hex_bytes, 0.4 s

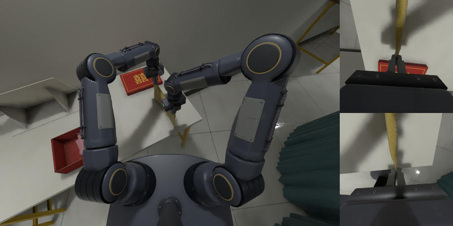R 19 623 369, 0 100 0, 89 0 46, 4. L -92 623 585, 0 100 0, -89 0 -46, 4. Base. Head 0 60. Camera 777, 0 87 50, 100 0 0

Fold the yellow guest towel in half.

8038067A08028017E4F5780080D7AA7FF8027E9F46800800800800800
